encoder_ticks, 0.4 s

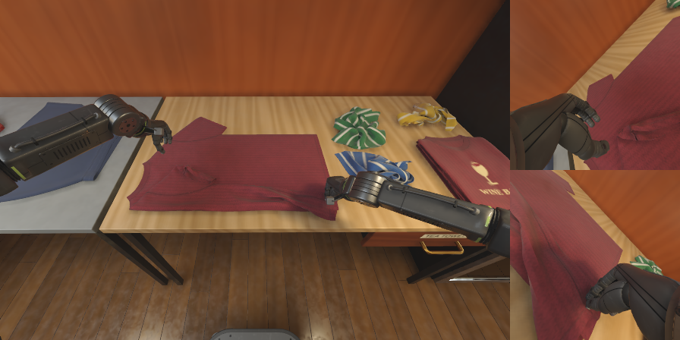R joints 57 59 -85 106 33 -50 61, 520 -240 801, 0 0 -100, 99 11 0, 0, tips 12 36 105, 18 44 106, 3 42 106, -10 43 103, -23 42 92. L joints 79 54 -86 88 63 -53 36, 625 279 932, 0 -1 -100, -100 10 0, 31, tips 12 -18 105, 18 -61 105, 3 -61 105, -10 -62 102, -24 -63 92. Torso joints 713. Base. Head 0 49. Camera 132 0 1381, 66 0 -75, 0 -100 0
2697,2716,1084,3257,2425,1480,2740,0,12,36,105,18,44,106,3,42,106,-10,43,103,-23,42,92,2948,2662,1072,3051,2764,1443,2462,31,12,-18,105,18,-61,105,3,-61,105,-10,-62,102,-24,-63,92,713,0,0,2048,2048,2602

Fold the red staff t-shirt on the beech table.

2719,2695,1090,3211,2467,1488,2698,0,17,70,87,16,24,97,4,30,101,-10,39,103,-23,40,91,2948,2663,1072,3051,2764,1443,2462,31,12,-18,105,18,-61,105,3,-61,105,-10,-62,102,-24,-64,92,713,0,0,2048,2048,2602
